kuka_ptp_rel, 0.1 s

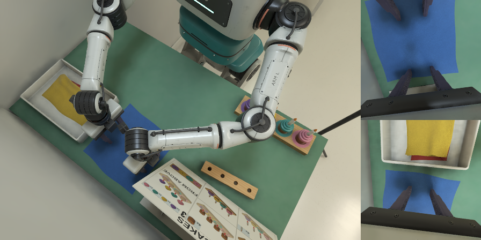R joints 85 -6 -91 36 -92 86 -53, 589 1 798, 0 0 -100, -100 -9 0, 62. L joints 79 25 -80 67 79 -91 -44, 572 171 794, 0 0 -100, -100 -9 0, 62. Torso joints 283. Base. Camera 609 352 1590, -27 -25 -93, -69 72 0

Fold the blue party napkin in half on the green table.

R: PTP_REL {A1 -0.03, A2 -0.15, A3 0.00, A4 -0.34, A5 0.01, A6 0.00, A7 -0.18}
L: PTP_REL {A1 -0.14, A2 -0.11, A3 -0.04, A4 -0.30, A5 -0.07, A6 0.17, A7 -0.18}
